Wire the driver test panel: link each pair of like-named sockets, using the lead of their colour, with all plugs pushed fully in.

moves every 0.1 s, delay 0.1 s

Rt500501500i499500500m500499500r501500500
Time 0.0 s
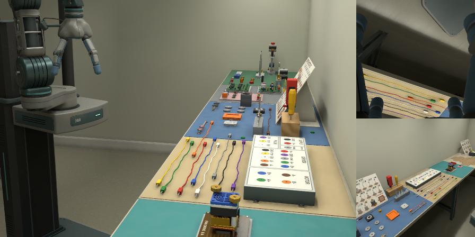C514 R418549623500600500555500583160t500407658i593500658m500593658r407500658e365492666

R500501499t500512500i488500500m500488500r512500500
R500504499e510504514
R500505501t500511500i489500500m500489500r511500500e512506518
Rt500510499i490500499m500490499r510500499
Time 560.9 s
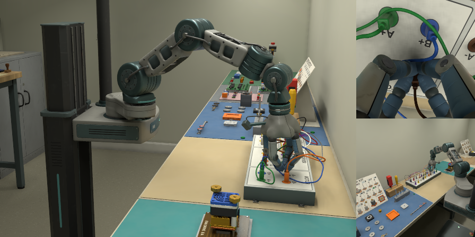C514 R578611563510599501567493574003t500494655i509500658m500516654r483500655e514520598

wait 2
R500503500500500504500t500524483i460500466m500467476
R500502500500500507500t500516488i469500475m500474483r527500482
R500501500t500499497i492500491m500491495r511500495
Rt500485502i511500499m500505502r496500502
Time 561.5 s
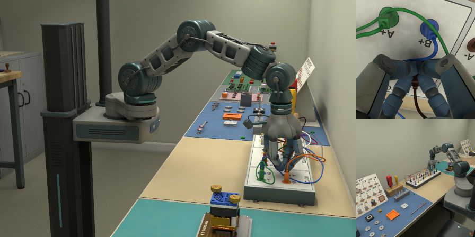C514 R578611563505600501567496574004t500493655i509500657m500516654r483500655e517522599

R500501500t500484503i514500501m500508504r493500503
Rm500508503
R501500501m500506503r494500502
R500497500t500497500r498500500
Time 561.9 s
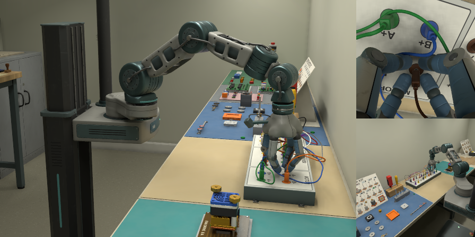C514 R577611563504600501567497574027t500478657i522500657m500524657r477500657e517522599

R501493500500500501500m500501500
R503490500500500502500t500499500i501500500m500499499r501500500
R509490501500500503500m500498499r501500500
R513492501
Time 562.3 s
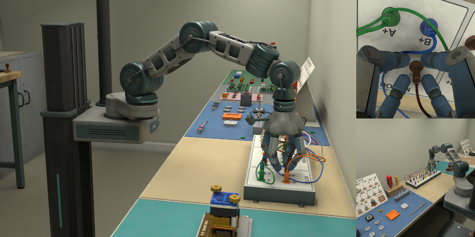C514 R578608563502600501567498574030t500476657i524500658m500525658r475500657e519523600

R510496501
R503499500500500501500
hold
Rt500505500i494500500m500495500r505500500
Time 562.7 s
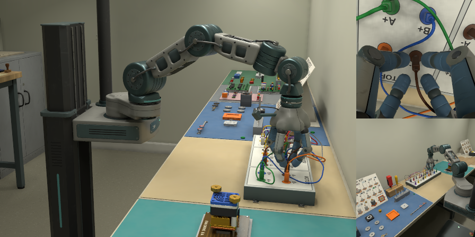C514 R581607563500600501567499574029t500476658i524500658m500524657r476500658e522525600

hold
Rt500505500m500495500r505500500
Rt500505500i494500500m500495500r505500500
Rt500505500i494500500m500495500r505500500
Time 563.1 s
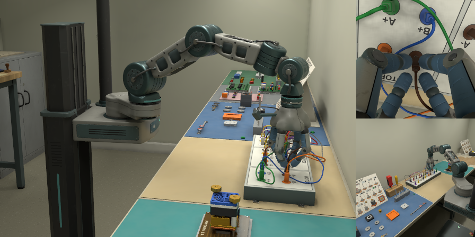C514 R582607563500600501567499574019t500481658i519500658m500519657r481500658e522525600

Rt500505500i494500500m500495500r505500500
Rt500505500i494500500m500495500r505500500
Rt500505500i494500500m500495500r505500500
Rt500505500i499500499m500495500r505500500
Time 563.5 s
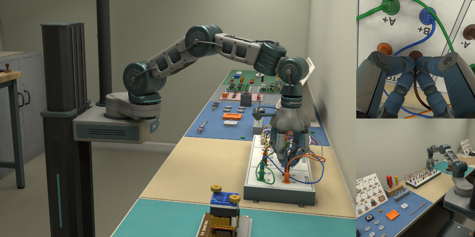C514 R581607563500600501567499574008t500487658i513500658m500514658r486500658e522524600

Rt500501500m500494500r501500500
Rt500503499i495500498m500497499r503500499
Rt500508496i486500494m500489494r511500494
Rt500509495i485500494m500488493r513500493
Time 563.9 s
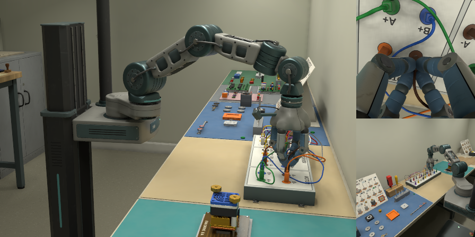C514 R582606563500600501567499574005t500488658i512500658m500512659r487500659e522524600

Rt500509495i486500493m500487493r513500493
Rt500509495i486500493m500487492r514500492
R500502500t500509495i485500492m500486492r515500492
Rt500510494i484500491m500485491r516500491
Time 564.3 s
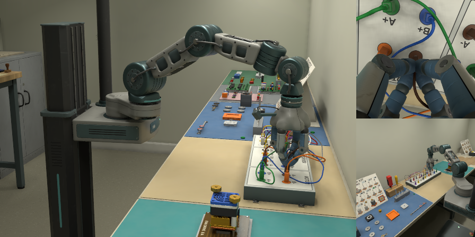C514 R581606563500600501567499574001t500490657i508500657m500510658r488500658e522524600

R500502499t500511494i484500490m500484490r517500490
Rt500512494i482500490m500483490r519500490
R500503500t500512493i481500489m500482489r520500489
R500504500t500513493i480500488m500481488r521500488
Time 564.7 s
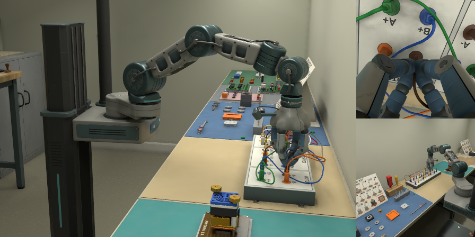C514 R581606563500600501567499574001t500490657i508500657m500510657r488500658e522524600

R499506500t500514492i479500487m500480487r522500487
R499508499i478500486m500479487r523500486
R500511499t500515491i477500485m500478486r524500485
R500514500t500516490i476500484m500477485r525500484
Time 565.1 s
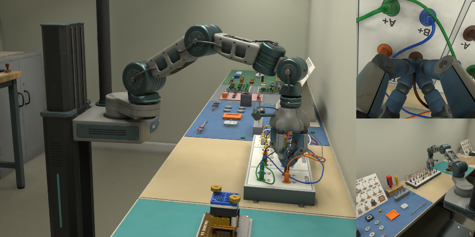C514 R581607563501600501567499574000t500490657i508500657m500510657r489500658e522525600

R500516500t500517490i475500483m500476484r526500483
R500515499t500517489i474500482m500475483r527500482
Rt500518489i473500481m500474482r528500481
R501515499500500501500t500519488i472500480m500473481r529500480
Ri471500479m500472480r530500479
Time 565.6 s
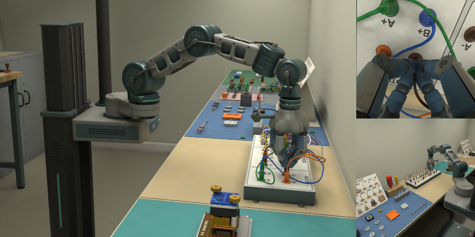C514 R581608564501600500567499574000t500491657i508500657m500510657r489500657e522525600

Rt500520487i470500478m500471479r531500478
hold
R501511499t500512492i481500486m500481487r521500486
R501507499t500496498i501500496m500500496r502500495
R501504499t500485500i516500500m500514500r487500499
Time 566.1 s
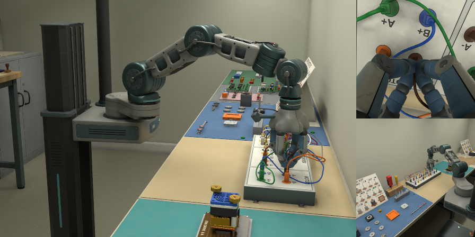C514 R581608564501600500567499574001t500490656i509500656m500510656r489500657e522525600

R500500499t500483501i518500501m500517501r485500500
R500496499t500486502i519500502m500518502r483500502
R500492500t500495501i509500501m500512502r492500502
R500486500i502500500m500508501r498500501
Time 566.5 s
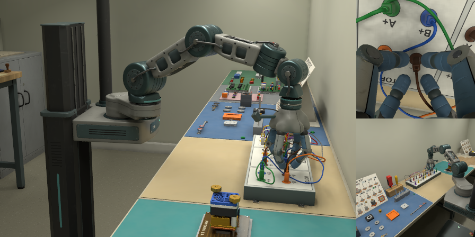C514 R581607563500600501567499574035t500473657i527500657m500527657r473500657e522524600

R500480500t500496500i504500500m500509500r496500500
R499471501m500508500
R498465503500500499500m500503500e491489503
R489464512499502495500m500498500e473473507
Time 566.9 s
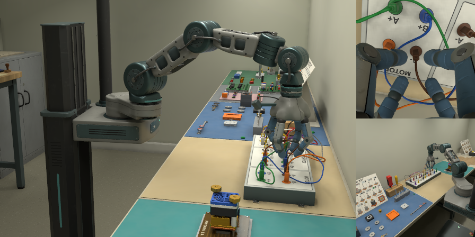C514 R581595564501600500567499574046t500470657i530500657m500535657r470500657e519520602

R479467521498503491500m500496500
R472471528498504488500m500496500
R470476532499504487500
R469480534499504486500
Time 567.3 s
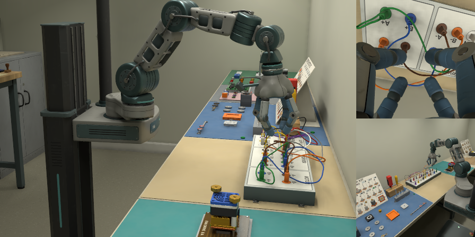C514 R571583575517598496570490571043t500470657i531500657m500531657r469500657e497502610

R468482535499505486500
R467486536499505485500
R467490536500504485500
R466494536500504485500
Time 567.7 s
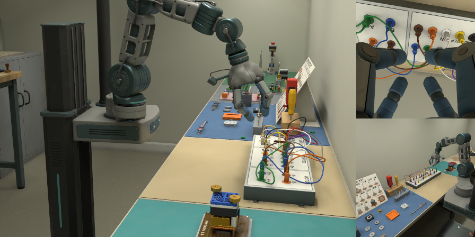C514 R558576590539592492571476566042t500470657i531500657m500530657r469500657e469493621

R466498537500504485500
R466501538500504485500
R467503536500504486500e438507506
R472504530501504488500e449506495
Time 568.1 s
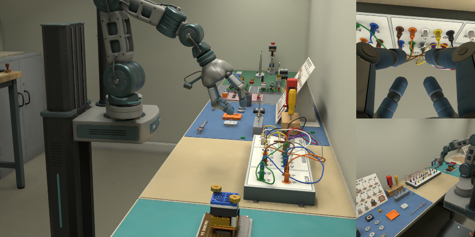C514 R544575606559580487568460562042t500470657i531500657m500530657r469500657e442493628

R477503524501503490500e463502490
R482503521500502491500e476496494
R487503516500501492500e484495500
R491502512501500494500e490498504
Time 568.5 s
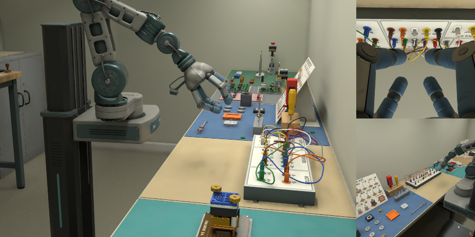C514 R536576614569571485564450559042t500470657i531500657m500530657r469500657e429493625

R497501507e495499502
Re499499501
hold
hold
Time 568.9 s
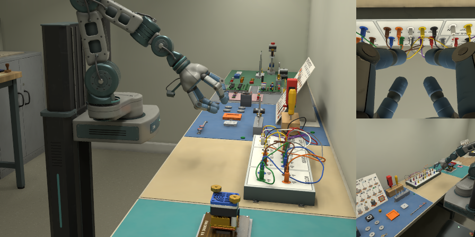C514 R535576615571569486562448559042t500470657i531500657m500530657r469500657e428493626

R503499493499498504500m500499500
R507498484498497508500t500506498i491500497m500490497r509500497
R513498471498495512500t500503500i497500500m500498500r503500500
R517497461498494515500t500507497i489500496m500489496r511500496
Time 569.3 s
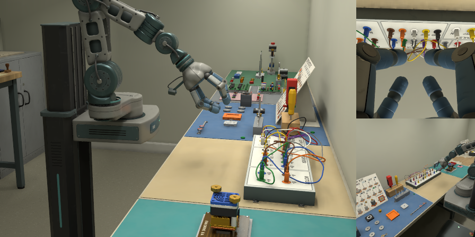C514 R538576609564576487565456562033t500473656i526500656m500525656r474500656e434492627

R519497456498493516500t500499502i502500502m500503502r498500502
R519497456498493516500t500505498i492500497m500491497r508500497
R519498456499493516500t500496502i505500502m500504502r495500502
R520500456499493515500t500498501m500504502r496500502e548511474
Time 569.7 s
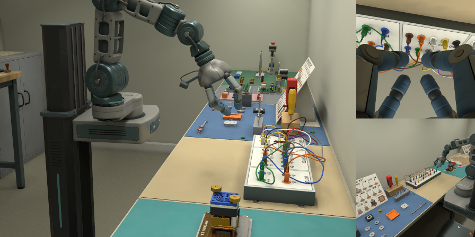C514 R545575590545589491566474570027t500476656i522500655m500521655r478500655e453493621

R520504456499493515500m500507502
R519508456499492515500m500504501
R522514457500492515500i501500501
R521520458500492515500
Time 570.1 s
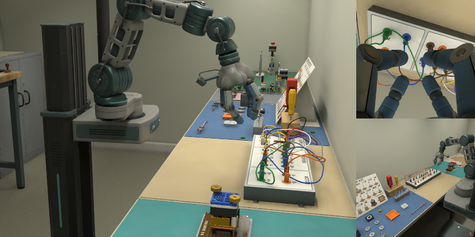C514 R553579571524597496561489578037t500472658i528500657m500528657r472500658e476500608

R519523459500493514500
R518526462501493513500
R515531471501494511500
R510533482500495508500
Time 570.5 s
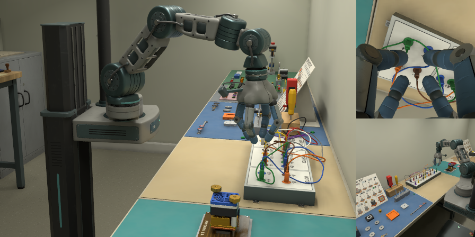C514 R560591556504600500553498585037t500472658i528500658m500528657r472500658e498514596

R505528492500497505500
R502521498
R501511500
R500503500
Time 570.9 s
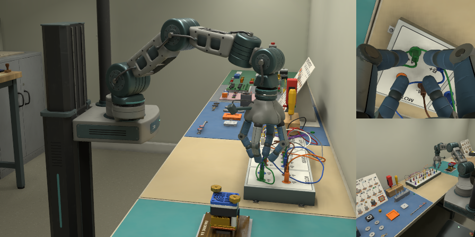C514 R561600554499600501551500586037t500472658i528500658m500528657r472500658e504520594

hold
hold
R501510500499500499500
R501521500
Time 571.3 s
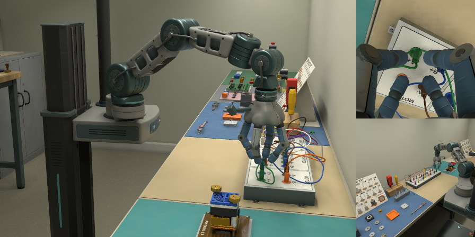C514 R561602553500600500551500586037t500472658i528500658m500528657r472500658e504520594

R500526500
R500523500e501510497
R498518500e499509497
R497513499
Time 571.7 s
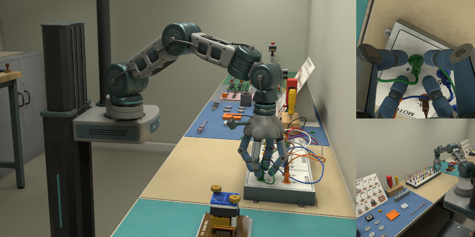C514 R561611553500600500551500586037t500472658i528500658m500528657r472500658e504524593

R496508499
R494506498
R491503498
R490501498
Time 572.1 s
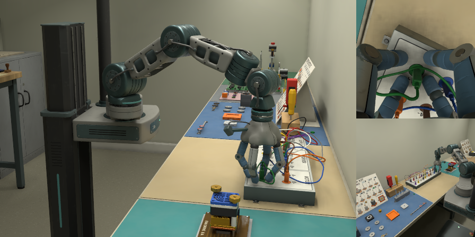C514 R558614553500600500551500586037t500472658i528500657m500528657r472500658e503524592

R490500498
R490500497
R490500497500501500500
R490500498r501500499
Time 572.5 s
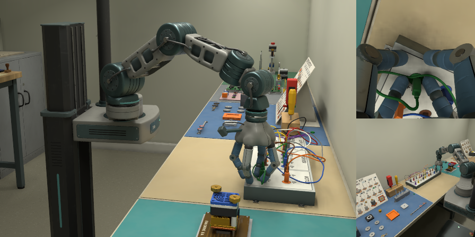C514 R554614552501600499551500586037t500472658i528500657m500528657r471500658e500522592

R491500498
R492499498
R494499498
Rr502500500
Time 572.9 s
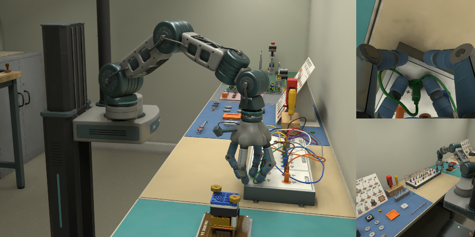C514 R552614551501600499552500586038t500472658i528500657m500529658r471500657e498521591

hold
Rm500498499
Rm500497499r503500499
R496501499
R494501499
R492501498m500497499
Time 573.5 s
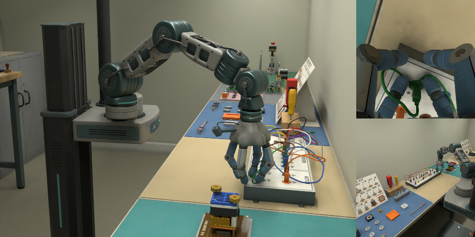C514 R551614551501600499551500586038t500472658i528500657m500529658r472500657e497521591

R491501498
R495500499m500497499r502500500
hold
hold
